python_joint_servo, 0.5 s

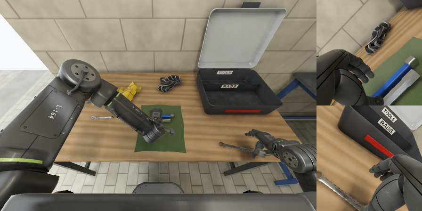R joints -45 37 39 140 39 -70 22, 306 -406 102, 0 0 -100, 97 -24 0, 81, tips 13 -10 103, 18 89 104, 3 90 105, -11 90 102, -24 88 86. L joints 91 7 -135 112 18 -81 134, 473 -6 60, 34 -2 -94, -94 6 -34, 32, tips 13 -17 104, 17 -62 105, 3 -62 105, -11 -62 102, -23 -64 92. Torso joints 767. Base. Head 0 52. Camera 127 -2 610, 62 0 -79, 0 -100 0
right.servo_j([-0.784, 0.643, 0.675, 2.438, 0.678, -1.219, 0.393])
right.gripper.move(0.081)
right.move_thumb(0.013, -0.010, 0.103)
right.move_index(0.018, 0.089, 0.104)
right.move_middle(0.003, 0.090, 0.105)
right.move_ring(-0.011, 0.090, 0.102)
right.move_little(-0.024, 0.088, 0.086)
left.servo_j([1.596, 0.114, -2.357, 1.960, 0.306, -1.408, 2.344])
left.gripper.move(0.032)
left.move_thumb(0.013, -0.017, 0.104)
left.move_index(0.017, -0.062, 0.105)
left.move_middle(0.003, -0.062, 0.105)
left.move_ring(-0.011, -0.062, 0.102)
left.move_little(-0.023, -0.064, 0.092)
torso.move(0.767)
base.move(0.000, 0.000, 0.000)
head.move(0.000, 0.907)

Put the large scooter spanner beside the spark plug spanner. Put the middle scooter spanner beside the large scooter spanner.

right.servo_j([-0.783, 0.643, 0.678, 2.439, 0.682, -1.221, 0.392])
left.servo_j([1.757, 0.469, -2.367, 2.147, 0.421, -1.230, 2.200])
left.gripper.move(0.043)
left.move_thumb(0.013, -0.011, 0.104)
left.move_index(0.017, -0.067, 0.105)
left.move_middle(0.003, -0.067, 0.105)
left.move_ring(-0.011, -0.068, 0.102)
left.move_little(-0.023, -0.069, 0.092)
torso.move(0.766)
